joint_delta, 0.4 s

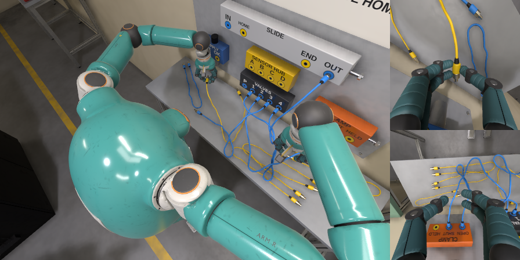R joints 95 105 -71 133 105 -84 -40, 338 -333 1054, 12 -1 -99, 0 100 -1, 24, tips 0 -21 145, 12 20 146, -12 20 146. L joints 78 57 -66 102 80 -87 8, 482 188 896, 6 2 -100, -61 79 -2, 10, tips 0 16 145, 12 -11 146, -12 -10 146. Torso joints 474. Base. Camera 11 -368 1675, 26 44 -86, 72 -68 -13

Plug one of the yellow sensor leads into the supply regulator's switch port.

R500500500500500500500501t500500500i500500500m500500500 L534521519511539474324490t500483493i500512495m500512495 B500500500
